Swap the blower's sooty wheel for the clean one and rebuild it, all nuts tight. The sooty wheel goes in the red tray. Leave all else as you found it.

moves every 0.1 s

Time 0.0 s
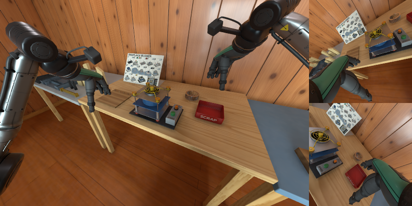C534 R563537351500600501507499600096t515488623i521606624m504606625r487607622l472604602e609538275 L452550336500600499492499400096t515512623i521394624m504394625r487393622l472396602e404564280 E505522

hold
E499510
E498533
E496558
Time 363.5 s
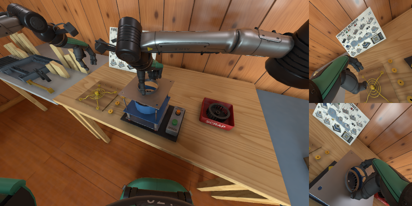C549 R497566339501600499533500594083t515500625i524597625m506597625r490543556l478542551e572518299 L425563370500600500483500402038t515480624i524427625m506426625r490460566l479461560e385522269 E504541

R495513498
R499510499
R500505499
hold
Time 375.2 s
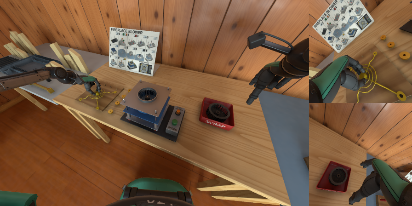C549 R591562323500600500561500579096t515488623i523606624m506606626r490540566l478539560e632528240 L413608372500600501462500407016t515470625i524439626m506438626r490460566l478461560e386534272 E504541

Lt501493498i499504498m500503498r500500499l500500499
Lt501486496i499506497m500505497r500500497l501500497
Lt502483495i499508497m500507497
L500495500r500500497
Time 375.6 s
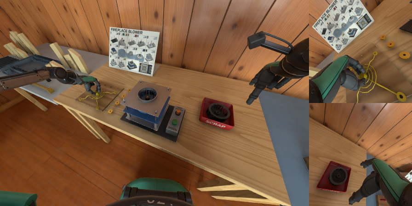C549 R591562323500600500561500579096t515488623i523606624m506606626r490540566l478539560e632528240 L412608371500600500462500407014t515469624i524441625m507439625r490460564l479461557e386534271 E504541

L500491499i498508497m499507497r500500497l501500498
L500489499l501500498
L500490499r500500497l500500498
L500493500r500500497l500500498
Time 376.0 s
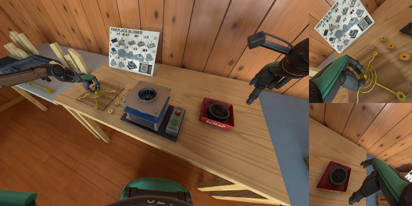C549 R591562323500600500561500579096t515488623i523606624m506606626r490540566l478539560e632528240 L412604371500600501462500407013t515468624i524441625m506439625r490460561l479461555e385533270 E504541

hold
Lr500499497l500499498
hold
L500498500
L500492500r500499499l500499499
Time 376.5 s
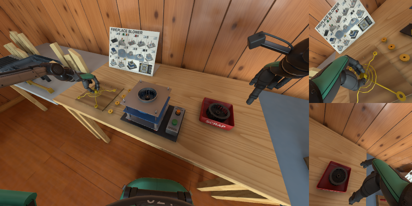C549 R591562323500600500561500579096t515488623i523606624m506606626r490540566l478539560e632528240 L412604371500600500462500407013t515468624i524441625m506439625r490459557l479460552e385533270 E504541

L500485500
L500477499
L500469499r499499499l500499499
L500460499
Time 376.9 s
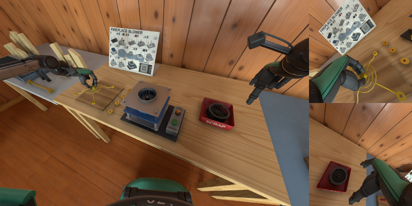C549 R591562323500600500561500579096t515488623i523606624m506606626r490540566l478539560e632528240 L412594371499600501462500407013t515468624i524441625m506439625r490458556l478459551e384531269 E504541

L501454499
L505448498e499486497
L510446496
L519449492499499500500
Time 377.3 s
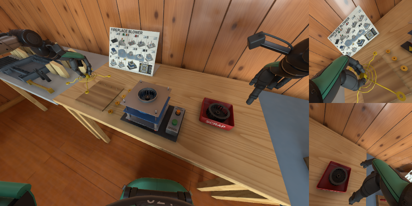C549 R591562323500600500561500579096t515488623i523606624m506606626r490540566l478539560e632528240 L414573371499600501462501407013t515468624i524441625m506439625r490458556l478458551e384526267 E504541

L528456488
L538467485
L546480482500499500500
L551490480e504492503
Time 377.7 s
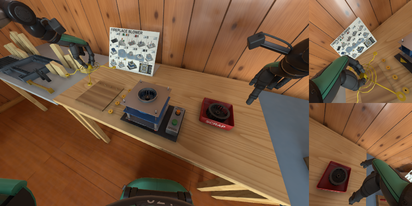C549 R591562323500600500562500579096t515488623i523606624m506606626r490540566l478539560e632528240 L427559366499600500463500407013t515468624i524441625m506439625r490458556l478458551e384523267 E504541

L553497479499499499500e504491505
L553500479
L552500479
L552500479500499500500
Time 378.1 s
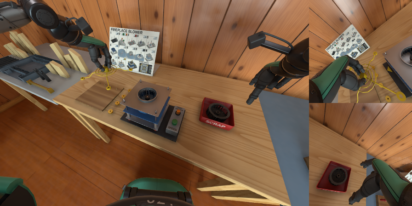C549 R591562323500600500561500579096t515488623i523606624m506606626r490540566l478539560e632528240 L453558355499600500465500406013t515468624i524441625m506439625r490458556l478458551e387519271 E504541

L553500479
L552500479500499499500e517488520
L549500480e519484519
L544501482e520486519
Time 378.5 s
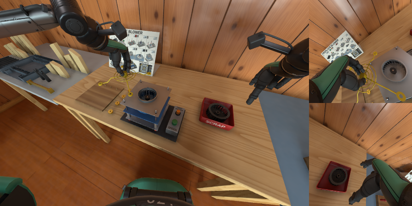C549 R591562323500600500562500579096t515488623i523606624m506606626r490540566l478539560e632528240 L475558347500600501466500406013t515468624i524441625m506439625r490458556l478458551e393514279 E504541

L540502484499499500500
L535503486
L530507488
L523510491
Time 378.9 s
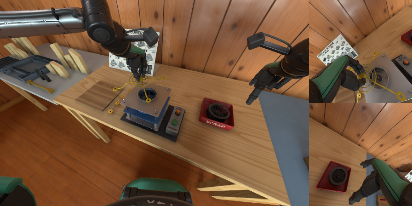C549 R591562323500600500562500579096t515488623i523606624m506606626r490540566l478539560e632528240 L490560341499600500467500405013t515468624i524441625m506439625r490458556l478458551e402511287 E504541

L516511493
L509511496
L503510498
L500506499
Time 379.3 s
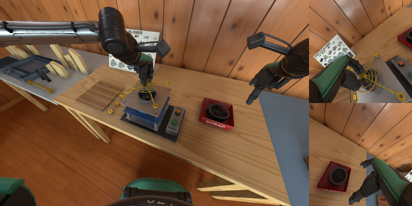C549 R591562323500600500561500579096t515488623i523606624m506606626r490540566l478539560e632528240 L495565339500600500467500405013t515468624i524441625m506439625r490458556l478458551e405512290 E504541

hold
hold
hold
hold
L500504500501498500500
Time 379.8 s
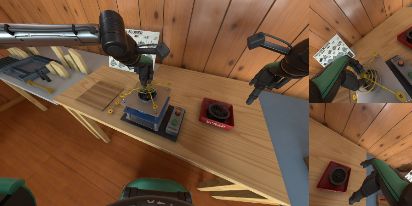C549 R591562323500600500561500579096t515488623i523606624m506606626r490540566l478539560e632528240 L495565339500600500468500405013t515468624i524441625m506439625r490458556l478458551e405512290 E504541

L501508500501497501500t501485495m500506498r500499500
L501510500501498501500e505499503
L500510500
L500508500
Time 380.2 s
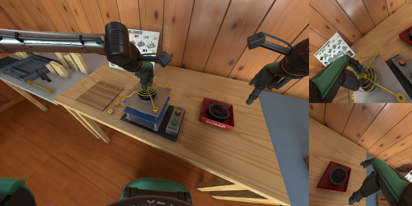C549 R591562323500600500561500579096t515488623i523606624m506606626r490540566l478539560e632528240 L495570339499600501470501405013t514468624i524440625m506439625r490457556l478458551e406512291 E504541

L500506500
hold
hold
hold
L500499499
